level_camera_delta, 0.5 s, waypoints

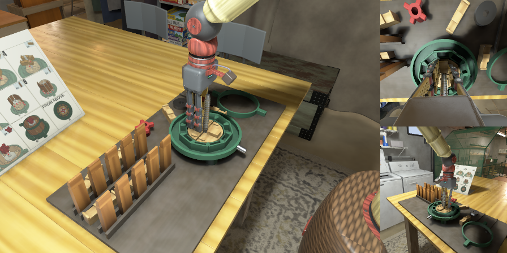R 33 473 613, -1 100 0, 54 0 84, 23. Camera 558, 1 63 78, 100 -2 0

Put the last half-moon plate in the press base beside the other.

R499501500500500500515
